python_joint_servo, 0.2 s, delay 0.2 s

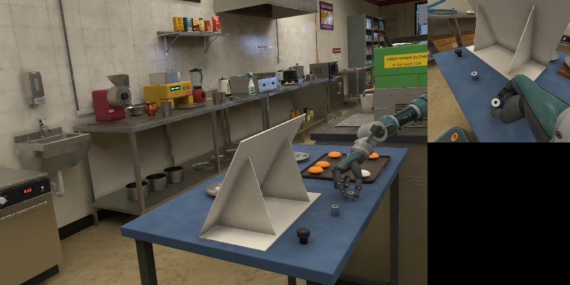R joints 86 81 -108 131 -87 28 -158, 368 -113 23, -26 47 -84, 87 49 0, 8, tips 15 28 125, 16 60 126, 6 44 74, -10 41 65, -21 39 59. Torso joints 633. Base. Camera 63 1018 440, 56 -80 -20, -83 -55 -9
arm.servo_j([1.498, 1.406, -1.881, 2.295, -1.518, 0.494, -2.752])
arm.gripper.move(0.008)
arm.move_thumb(0.015, 0.028, 0.125)
arm.move_index(0.016, 0.060, 0.126)
arm.move_middle(0.006, 0.044, 0.074)
arm.move_ring(-0.010, 0.041, 0.065)
arm.move_little(-0.021, 0.039, 0.059)
torso.move(0.633)
base.move(0.000, 0.000, 0.000)

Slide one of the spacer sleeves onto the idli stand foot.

arm.servo_j([1.522, 1.421, -1.853, 2.313, -1.493, 0.532, -2.740])
arm.gripper.move(0.000)
arm.move_thumb(0.017, 0.041, 0.121)
arm.move_index(0.018, 0.049, 0.122)
arm.move_middle(0.006, 0.044, 0.069)
arm.move_ring(-0.010, 0.040, 0.060)
arm.move_little(-0.020, 0.041, 0.055)
